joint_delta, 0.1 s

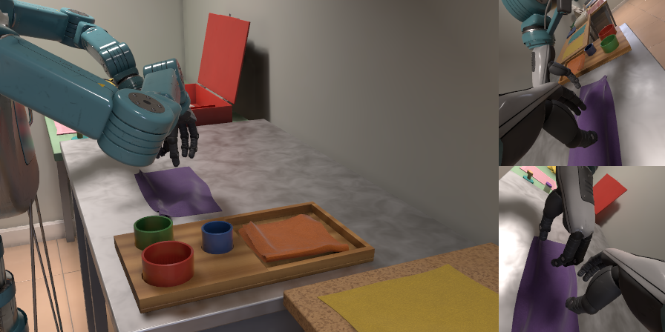R joints 64 30 -74 108 50 -62 23, 455 -19 99, 0 0 -100, 62 79 0, 47, tips 15 16 124, 21 78 125, 4 77 125. L joints 81 42 -97 122 52 -48 31, 398 56 99, 0 0 -100, -51 86 0, 46, tips 15 -17 124, 21 -78 126, 4 -77 125. Torso joints 332. Base. Camera 152 -1176 498, 35 87 -34, 93 -37 0

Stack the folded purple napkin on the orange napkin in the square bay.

R524474492431586540369501t500499500i500501500m500501500 L524474483465582539387501t500500500i500500500m500500500 B500500500
